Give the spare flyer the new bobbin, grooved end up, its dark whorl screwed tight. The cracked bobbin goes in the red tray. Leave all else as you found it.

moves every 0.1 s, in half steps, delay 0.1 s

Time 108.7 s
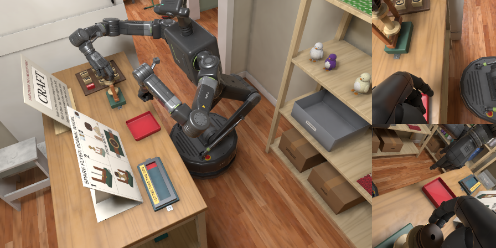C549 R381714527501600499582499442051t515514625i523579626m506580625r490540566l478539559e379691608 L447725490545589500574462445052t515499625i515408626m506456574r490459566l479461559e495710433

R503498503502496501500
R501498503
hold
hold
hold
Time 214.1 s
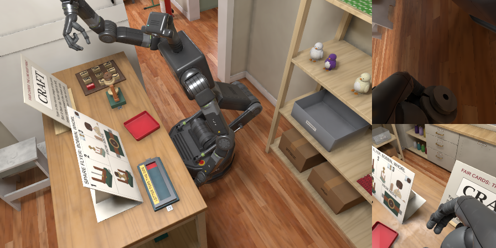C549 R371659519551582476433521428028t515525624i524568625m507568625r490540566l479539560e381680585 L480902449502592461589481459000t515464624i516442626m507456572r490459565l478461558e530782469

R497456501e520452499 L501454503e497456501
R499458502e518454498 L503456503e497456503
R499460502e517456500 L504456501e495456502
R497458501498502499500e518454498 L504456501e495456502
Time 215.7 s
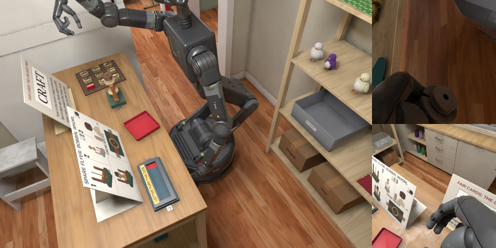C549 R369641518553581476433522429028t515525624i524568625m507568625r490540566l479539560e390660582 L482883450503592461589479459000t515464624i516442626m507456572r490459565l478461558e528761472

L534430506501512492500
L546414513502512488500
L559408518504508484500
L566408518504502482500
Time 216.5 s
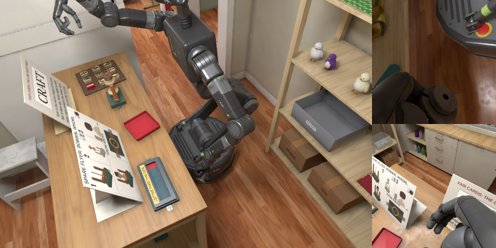C549 R369641518553581476433522429028t515525624i524568625m507568625r490540566l479539560e389660583 L505850454520591464581463453000t515464624i516442626m507456572r490459565l478461558e545725440

L558408481496488471500
L556406476496488471500
L553406473494486470500
L550402470492486469500
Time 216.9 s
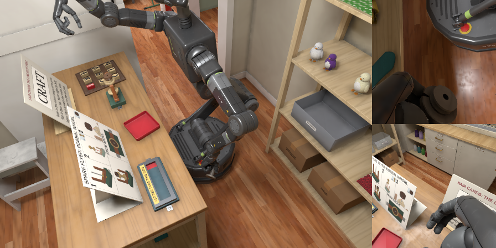C549 R369641518553581476433522429028t515525624i524568625m507568625r490540566l479539560e390660583 L518831449541584464575446461000t515464624i516442626m507456572r490459565l478461558e542706431

L543404471492488469500
L537400471491488467500
L531398473493488467500
L526394476495488468500
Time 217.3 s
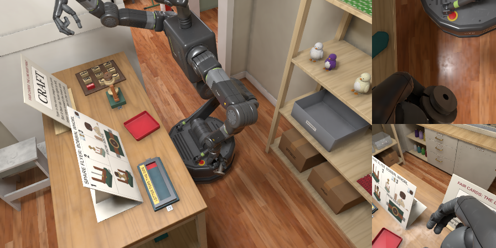C549 R369641518553581476433522429028t515525624i524568625m507568625r490540566l479539560e389660583 L527811443562570464564429471000t515464624i516442626m507456572r490459565l478461558e538688427

L521390478497490469500
L513390483498490471500
L506388489500490472500
L497386497504488474500
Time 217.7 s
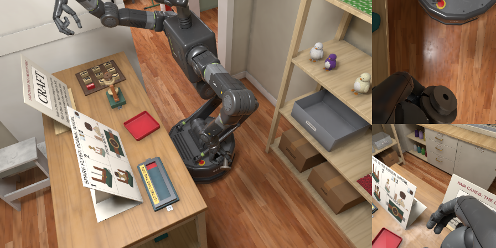C549 R369641518553581476433522429028t515525624i524568625m507568625r490540566l479539560e390660583 L531788439577555467550416477000t515464624i516442626m507456572r490459565l478461558e533669427

L488388504510490478500
L477390510515492482500
L466392517519494490500
L457398524523496496500e500426540
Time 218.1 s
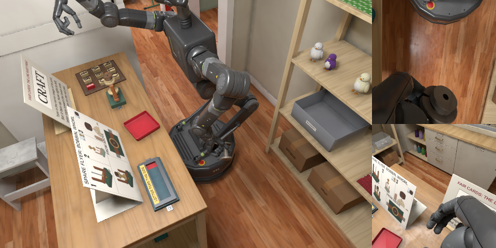C549 R369641518553581476433522429028t515525624i524568625m507568625r490540566l479539560e390660583 L529765440586545476539412473000t515464624i516442626m507456572r490459565l478461558e528650433

L444402528528498504500
L437408530532502512500
L429412531533510521500
L424418531532514527500
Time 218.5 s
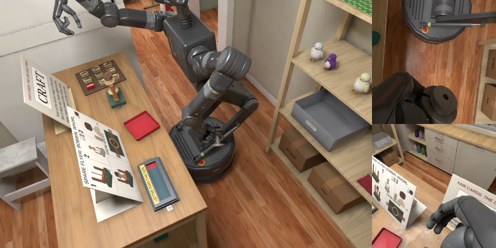C549 R369641518553581476433522429028t515525624i524568625m507568625r490540566l479539560e390660583 L517745446583553485542421456000t515464624i516442626m507456572r490459565l478461558e534639442

L423424529530518533500
L424432525530522535500
L425438523526524538500
L428444520522526538500
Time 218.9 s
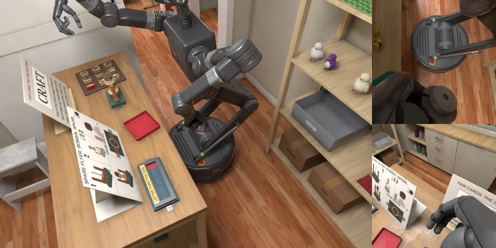C549 R369641518553581476433522429028t515525624i524568625m507568625r490540566l479539560e390660582 L501731452567573487550443434000t515464624i516442626m507456572r490459565l478461558e543641446

L430452516517528539500
L430456514517528541500
L429462514514530542500e511544476
L429468512510530540500e502544473
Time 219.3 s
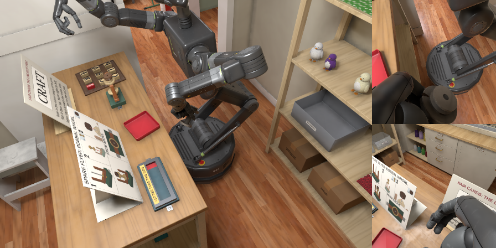C549 R369641518553581476433522429028t515525624i524568625m507568625r490540566l479539560e390660582 L486722456541590487548467418000t515464624i516442626m507456572r490459565l478461558e548649443

L425478512508530541500e492552465
L419486512505528543500e483560459
L410498513503526544500e469568452
L404510515502522541500e460578448
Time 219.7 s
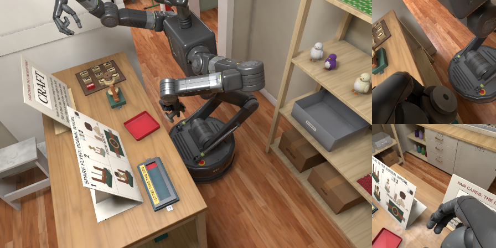C549 R369641518553581476433522429028t515525624i524568625m507568625r490540566l479539560e390660583 L469719458510599487536484408000t515464624i516442626m507456572r490459565l478461558e544661434

L410518517499516536500e455574455
L422524520499510530500e459536472
L425526523499506525500e454486485
L420532532499504525500e441456491
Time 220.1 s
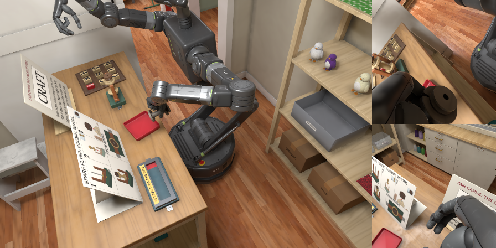C549 R369641518553581476433522429028t515525624i524568625m507568625r490540566l479539560e390660583 L450723461485598488529492405000t515464624i516442626m507456572r490459565l478461558e534668428

L414538540501502526500
L415544545503500527500
L424548544502500524500
L444556536501500515500
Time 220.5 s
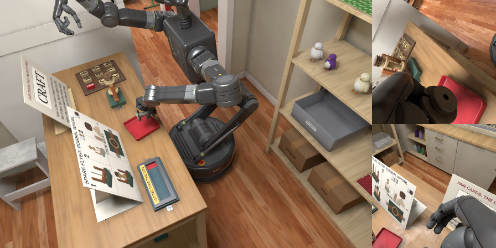C549 R369641518553581476433522429028t515525624i524568625m507568625r490540566l479539560e390660583 L432731469469594488529498404000t515464624i516442626m507456572r490459565l478461558e518660427

L463560529501500509500
L478554519
L486544514
L493522508
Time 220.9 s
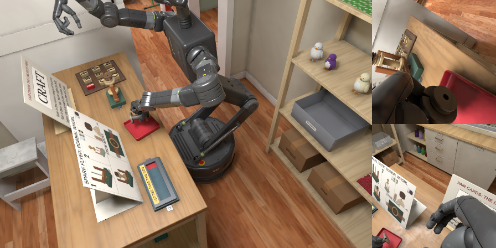C549 R369641518553581476433522429028t515525624i524568625m507568625r490540566l479539560e390660582 L424743474464593489529500404000t515464624i516442626m507456572r490459565l478461558e506660426

hold
hold
hold
hold
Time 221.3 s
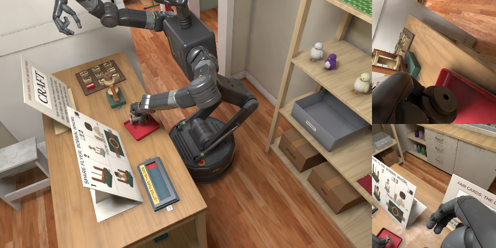C549 R369641518553581476433522429028t515525624i524568625m507568625r490540566l479539560e390660582 L423745474463592489529500404000t515464624i516442626m507456572r490459565l478461558e505660426

hold
L503498503
hold
hold
L501498503
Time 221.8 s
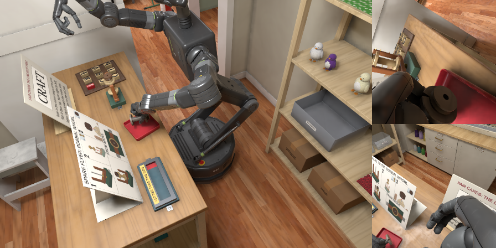C549 R369641518553581476433522429028t515525624i524568625m507568625r490540566l479539560e390660583 L424745474463592489529500404000t515464624i516442626m507456572r490459565l478461558e505660426

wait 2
L502506501
L501518498499500504500
L501524496498500506500
L501522498498500506500
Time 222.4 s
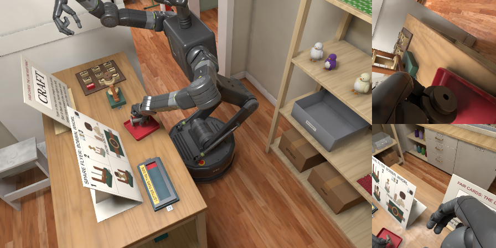C549 R369641518553581476433522429028t515525624i524568625m507568625r490540566l479539560e390660582 L424748473462592488529500404000t515464624i516442626m507456572r490459565l478461558e504661425

L502518501
L501514503
L501508503
hold
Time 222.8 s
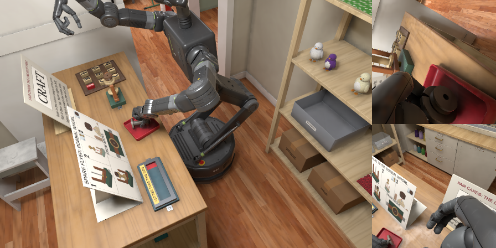C549 R369641518553581476433522429028t515525624i524568625m507568625r490540566l479539560e390660582 L424752473461591488529500404000t515464624i516442626m507456572r490459565l478461558e503663425

hold
L502500501t500499500i500501500
Lt500499500i500501500
L501500503500502500500t500501500i500499500
Lt500502500i500499500
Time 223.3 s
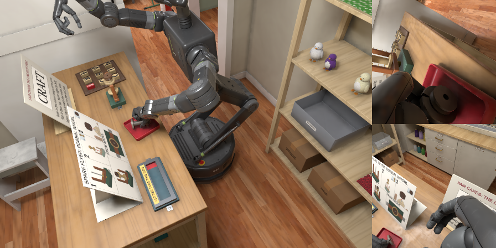C549 R369641518553581476433522429028t515525624i524568625m507568625r490540566l479539560e390660583 L424752473460591488528500404000t515465624i516442626m507456572r490459565l478461558e503664425

L501498503500502500500t500503500i500498500
L501498503500502500500t500503500i500497500
Lt500506500i499493500
L501498503500502500500t500511500i499488500m500500502r500500501l500500501
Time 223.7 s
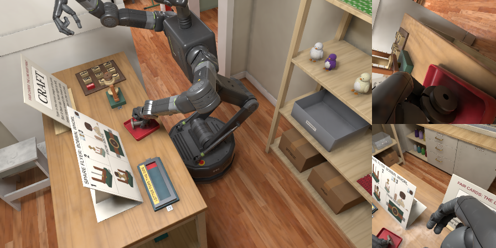C549 R369641518553581476433522429028t515525624i524568625m507568625r490540566l479539560e390660582 L424752473460591489527500404005t515468624i516439626m507456572r490459565l478461558e504664424

Lt500515500i499485500
L502498501500502500500t500518500i500483500m499500503
Lt500514500i500487500
L499496502500502500500
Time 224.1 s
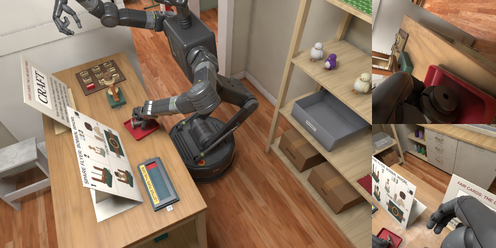C549 R369641518553581476433522429028t515525624i524568625m507568625r490540566l479539560e390660582 L424752473460591490526500403032t515485625i515421626m506457574r490459566l478461559e504665424

L499486502m500500502
L501474503
L501460503
L501452503m500500499e517478506
